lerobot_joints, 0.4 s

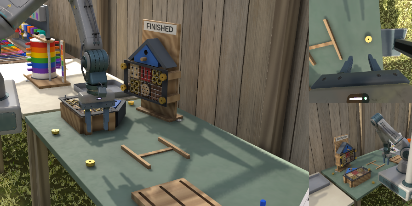R joints -25 48 -50 132 73 36 4, 409 -112 117, 1 0 -100, -100 -6 -1, 47. Torso joints 608. Base. Camera 119 -1332 597, 36 88 -30, 93 -37 3
{"j1.pos": -24.8, "j2.pos": 47.8, "j3.pos": -49.9, "j4.pos": 132.1, "j5.pos": 73.2, "j6.pos": 36.1, "j7.pos": 3.8, "grip.pos": 43, "t1.pos": 607.6, "forward.pos": 0.0, "left.pos": 0.0, "turn_left.pos": 0.0}

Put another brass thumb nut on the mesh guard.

{"j1.pos": -12.4, "j2.pos": 52.2, "j3.pos": -43.0, "j4.pos": 133.6, "j5.pos": 85.5, "j6.pos": 32.4, "j7.pos": -27.4, "grip.pos": 43, "t1.pos": 607.0, "forward.pos": 0.0, "left.pos": 0.0, "turn_left.pos": 0.0}
